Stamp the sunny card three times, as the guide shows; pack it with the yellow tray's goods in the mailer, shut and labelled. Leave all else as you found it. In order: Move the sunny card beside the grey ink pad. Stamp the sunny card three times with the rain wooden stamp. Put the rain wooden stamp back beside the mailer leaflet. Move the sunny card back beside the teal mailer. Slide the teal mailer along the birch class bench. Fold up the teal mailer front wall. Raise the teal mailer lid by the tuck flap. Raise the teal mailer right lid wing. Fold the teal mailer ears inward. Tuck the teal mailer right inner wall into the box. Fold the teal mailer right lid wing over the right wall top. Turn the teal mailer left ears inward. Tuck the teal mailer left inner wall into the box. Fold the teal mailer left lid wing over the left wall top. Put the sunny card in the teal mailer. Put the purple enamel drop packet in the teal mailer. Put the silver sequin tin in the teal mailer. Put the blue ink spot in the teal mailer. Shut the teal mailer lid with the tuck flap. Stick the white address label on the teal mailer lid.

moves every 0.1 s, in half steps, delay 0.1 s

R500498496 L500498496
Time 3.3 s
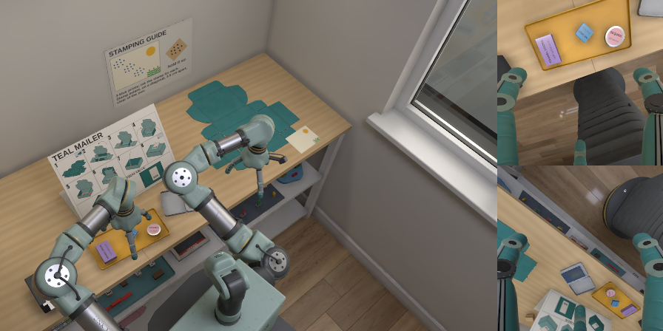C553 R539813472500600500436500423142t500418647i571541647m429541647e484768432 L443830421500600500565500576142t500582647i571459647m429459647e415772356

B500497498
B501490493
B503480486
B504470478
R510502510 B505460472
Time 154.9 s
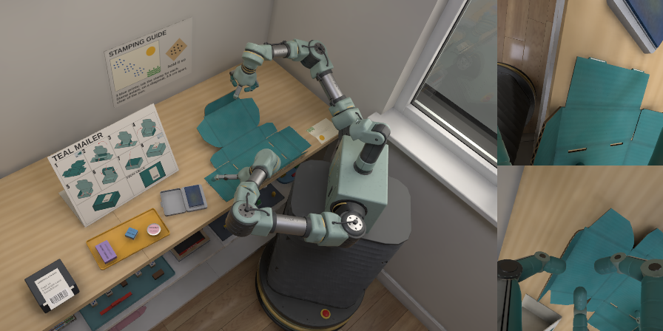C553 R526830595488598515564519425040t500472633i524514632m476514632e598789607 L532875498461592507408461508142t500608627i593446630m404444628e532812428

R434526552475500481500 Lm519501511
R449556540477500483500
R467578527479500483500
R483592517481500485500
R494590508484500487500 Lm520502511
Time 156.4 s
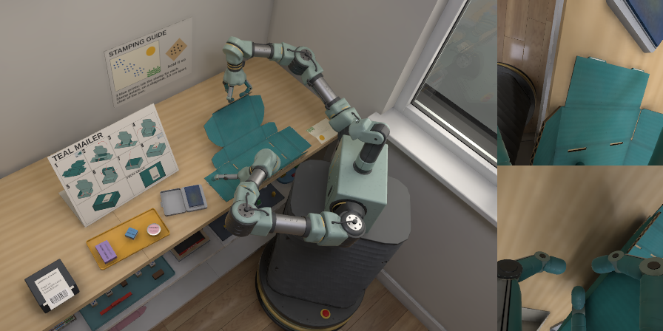C553 R528839589509599488564485425038t500472633i525510631m476511632e590796605 L532875498461592507408461508142t500608627i593446630m404445628e532812428

R569466415500500498500i500505502
R560474430498500498500i500503501m499503501
R552482438
R550488440498500498500m499500500
R550494440498500498500m500499500
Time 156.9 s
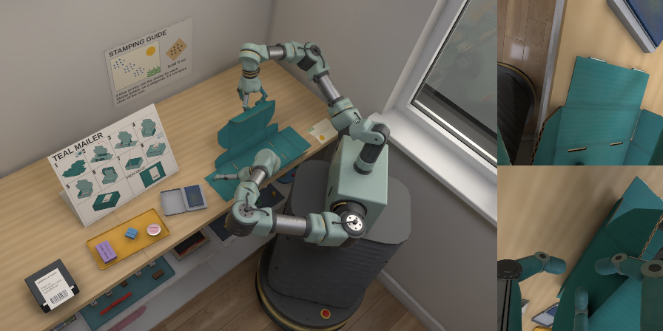C553 R542833573510599487564484425041t500472633i524516633m476516633e597793608 L532875498461592507408461508142t500608627i593446630m404445628e532812428

R550500438i501500500m500498499
R548504440498500498500
R552510434498500498500i500499499
R561522426
R569536417498500496500 Lm520503511
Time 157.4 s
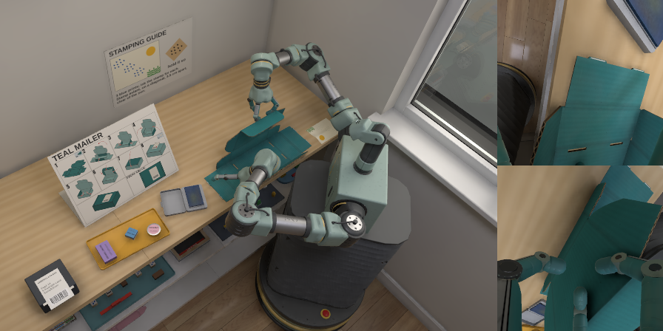C553 R553834560511598486564482425041t500472633i524515633m476514633e599795610 L532875498461592507408461508142t500608627i593446630m404445628e532812428

R569550417
R561558426
R552564436496500498500
R542562448
R531556461
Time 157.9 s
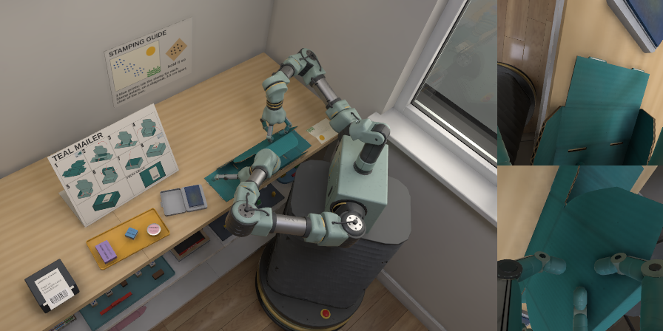C553 R567846544513598485564480426040t500472633i524514632m476514632e595802611 L532875498461592507408461508142t500608627i593446630m404445628e532812428

R521542473i501500500
Ri501499501
R500498498
R487472514m500500501 Lm521502512
R469446533
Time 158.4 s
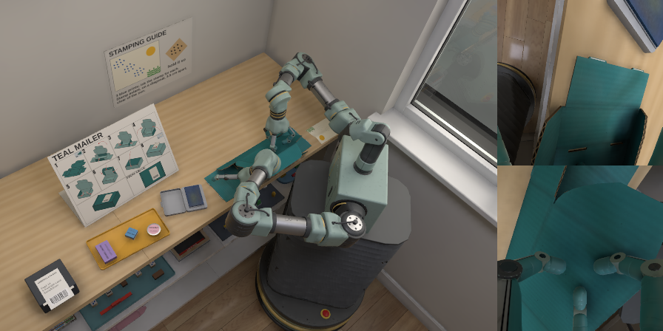C553 R570851540513598484564479426039t500472633i524513632m476514632e592808611 L532875498461592507408461508142t500608627i593446630m404445628e532812428

R454426554502500502500i501501501
R446424562
R448438562
R454456556502500502500i500501500
R456466552
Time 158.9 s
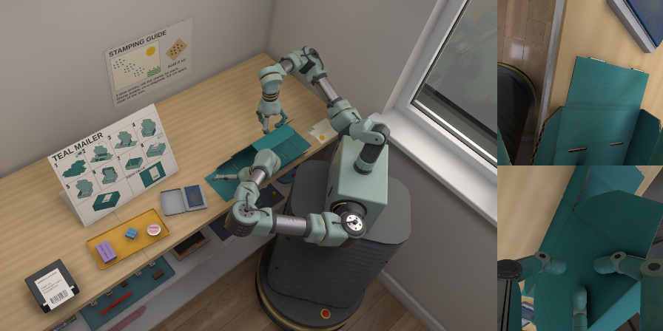C553 R559837552513598485564480426040t500472633i525514633m476514633e597799611 L532875498461592507408461508142t500608627i593446630m404445628e532812428

R456472550504500502500
R454478550
R454484552
R454488554502500502500 Lm522502512
R448492562
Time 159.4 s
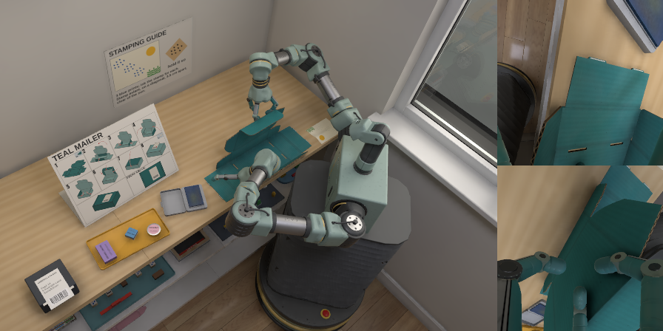C553 R550833563512598486564481426040t500472633i525514633m476514633e598795610 L532875498461592507408461508142t500608627i593446630m404445628e532812428

R437500574
R429510583504500502500
R427518583
R442518568
R465512541
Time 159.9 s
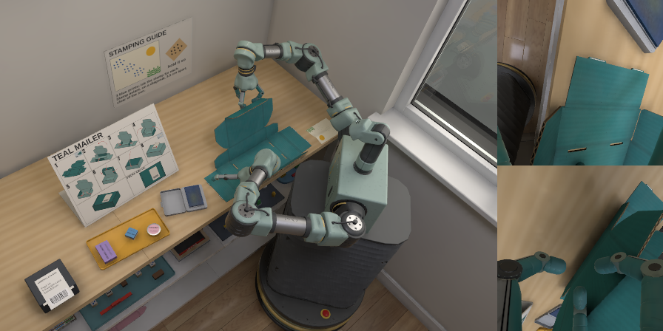C553 R536835579511599487564483425040t500472633i525514633m476514633e595793607 L532875498461592507408461508142t500608627i593446630m404445628e532812428

R487504514502500502500
R498500500
Lm522503512
hold
R498488506 L500520492482500509500
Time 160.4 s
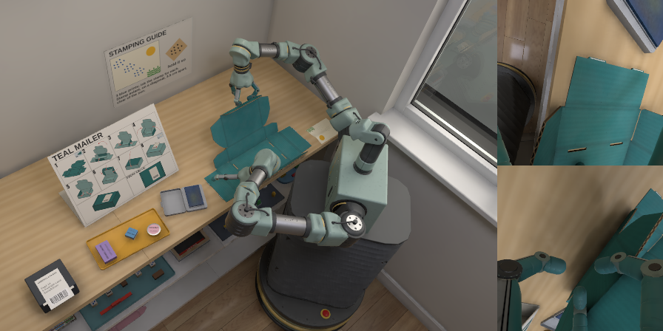C553 R533836583511599488565484425040t500472633i525514633m476514633e594793606 L532875498461592507408461508142t500608627i593446630m404444628e532812428

R495468524 L500512494486500506500
R486470543 L500504494490500504500m522503512
R472504555 L500496494496500504500
R462548559 L500472494498500502500m518504510
R456574562 L502430498m514503508
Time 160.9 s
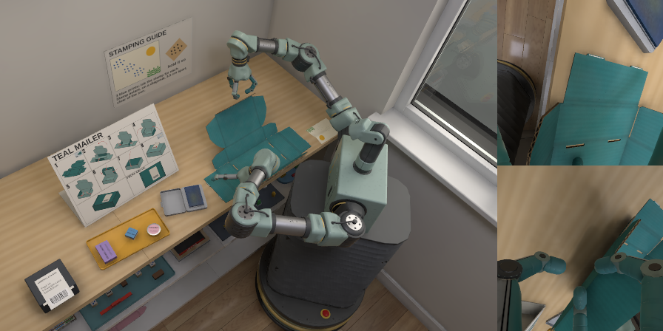C553 R529836592511599488564484425040t500472633i525514633m476514633e591792604 L532874498463592509408462507142t500608627i593446630m417445635e532812426

R454580564 L506398500494494502500m507500504
R456580564 L520396501496480498500m487499494
R466566553 L530422499498466492500m482498490
R479542531 L534452499500458488500m483499490
L532470499497456486500
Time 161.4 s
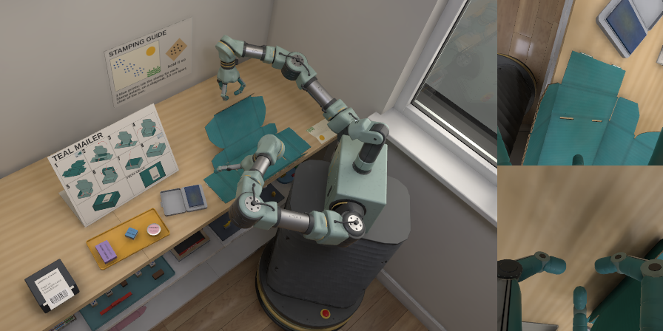C553 R520851604511599487564483425040t500472633i525514633m476514633e584800602 L535857498464593503407464495142t500608627i593446630m411446633e535800429

L534478497498454488500
L534480497498454488500
L536482499498454490500
L534482499496454492500
L534482499494454492500
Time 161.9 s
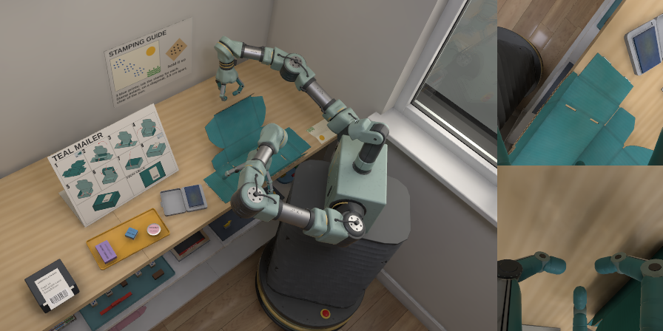C553 R519852605511599488564484425040t500472633i525514633m476514633e583802601 L542853498474596491411472464142t500608627i593446630m405445629e536797436

L534480499494452494500
L534480499494454494500
L534482499492454496500
L534482499492454498500
L534482499490454498500
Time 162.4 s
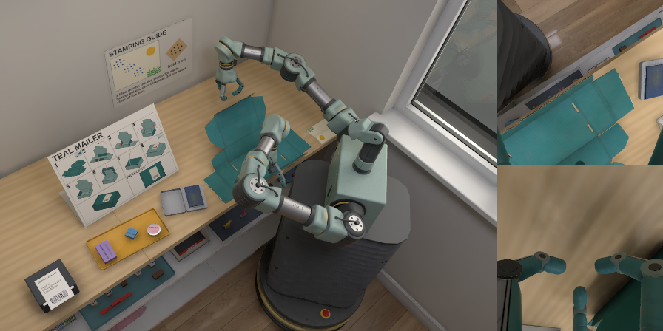C553 R519852605511599488564484425040t500472633i525514633m476514633e583802601 L550849498484596478428473436142t500608627i593446630m405445629e538794443

L534482499490454500500
L530484499490460500500
L520490497
hold
hold
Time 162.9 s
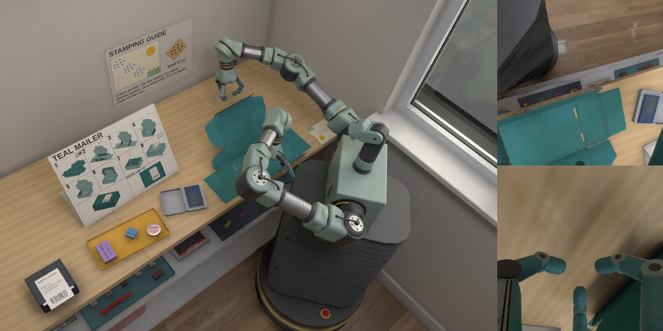C553 R519852605511599488564484425040t500472633i525514633m476514633e583802601 L556846498491594468448468421142t500608627i593446630m405445629e539793450

hold
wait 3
R506496496 L500500494
hold
hold
hold
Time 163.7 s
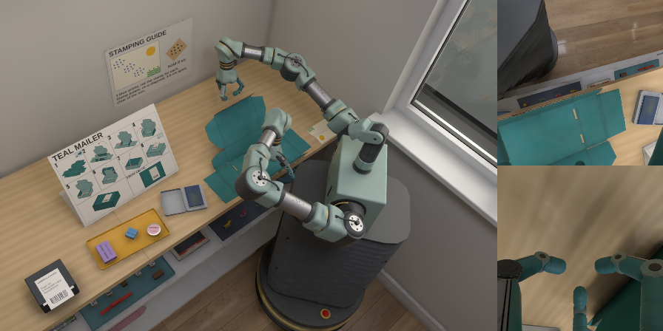C553 R519852605511599488564484425040t500472633i525514633m476514633e583802601 L555846497491594468448468421142t500608627i593446630m405445629e539793449

hold
B500501498
B501505491
B503511481
L502498496 B505517469
B506523458
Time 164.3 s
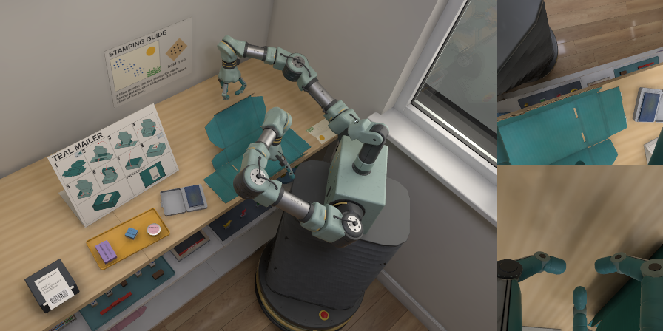C553 R523852607510599487562484423040t500472633i525514633m476514633e585802601 L555846498490594468445468423142t500608627i593446630m405445629e538793450

B507529448
B509534439
B511537431
B513541425
B513544420
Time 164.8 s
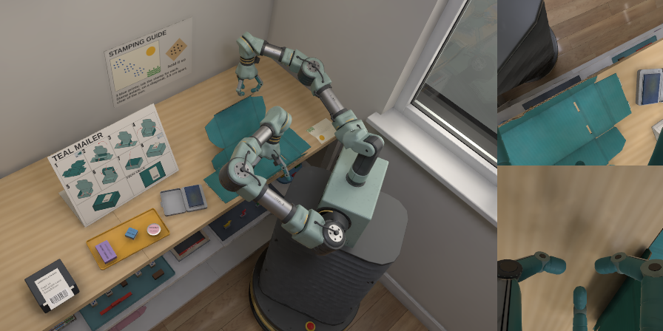C553 R541852614507599486545484412040t500472633i525514633m476514633e600802596 L551846501484594471431469435142t500608627i593446630m405445629e526793457

B514546416
B514546413
B515547413
B514546414
B514545417
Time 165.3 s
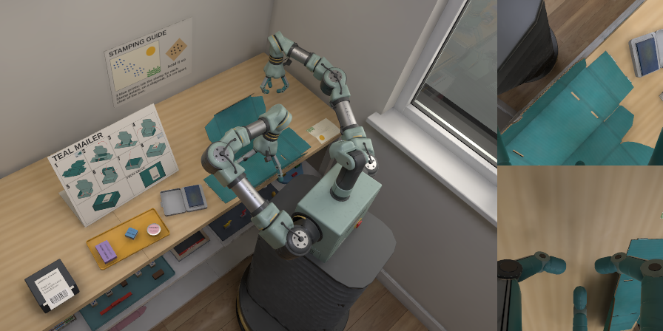C553 R574852618502599484515484402040t500472633i525514633m476514633e626802581 L547846507476594478414468461142t500608627i593446630m405445629e508793475

B513542422
B512539428
B510535435
B509531443
B507526452
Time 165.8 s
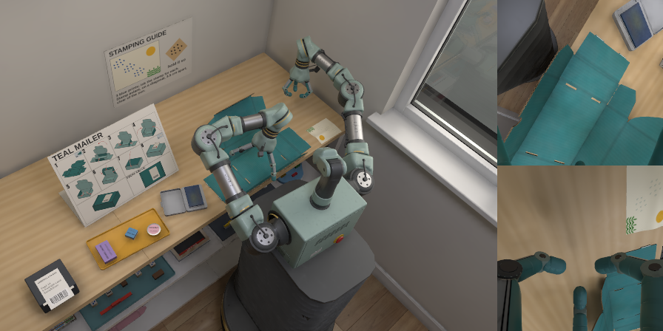C553 R596852614499599484492484402040t500472633i525514633m476514633e638802568 L545846513471594484407469481142t500608627i593446630m405445629e500793489

B505521463
B503514474
B502508486
hold
hold
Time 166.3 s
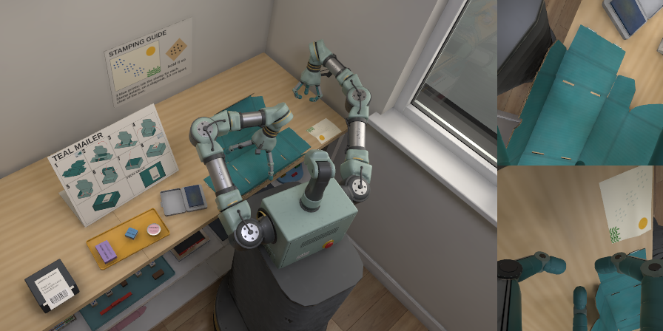C553 R606852611497599484482484403040t500472633i525514633m476514633e643802559 L545846515470594487406469491142t500608627i593446630m405445629e498793497

hold
hold
hold
R456488492500494512500 L510532502
R415482487501488524500 L520558507
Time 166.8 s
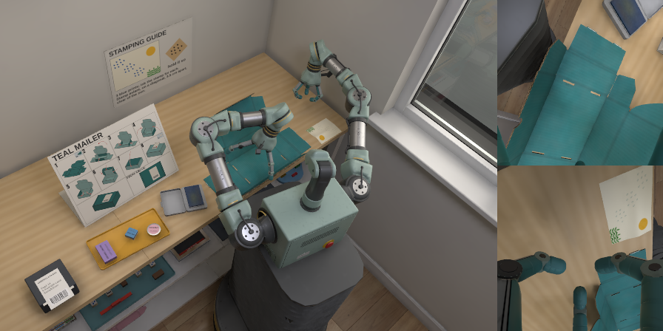C553 R605852611496599484483484403040t500472633i525514633m476514633e643802559 L545847515470594487406469490142t500608627i593446630m405445629e497794498

R383476484501482532500 L522560507
R377476484501480534500
R375472482503480534500
R381474480503482534500
R417482485503488524500
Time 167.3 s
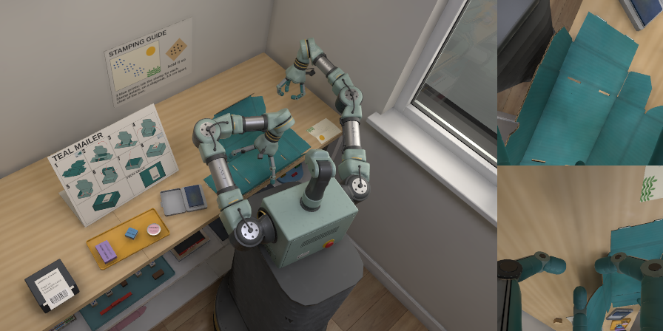C553 R580847608477596483500482402040t500472633i525514633m476514633e635803560 L548855517470594487406468490142t500608627i593446630m405445629e500800501

R460490491
hold
hold
hold
R470524491 L498542496
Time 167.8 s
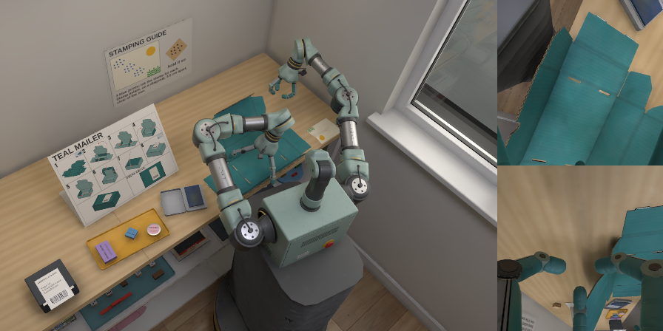C553 R573846607470594482505483402040t500472633i525514633m476514633e631804560 L548855517470594487406468490142t500608627i593446630m405445629e500800501

R439550486 L498580498
R423568479 L498594498
R433562474 L498568500
R453548470 L500540496
R471534469 L502526494
